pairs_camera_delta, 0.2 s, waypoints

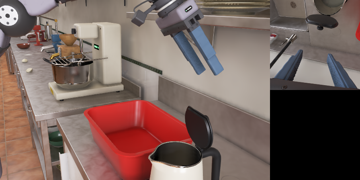R 178 -53 630, 56 79 23, -28 -7 96, 66. Camera 561, 0 -95 -31

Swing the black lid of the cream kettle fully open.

done
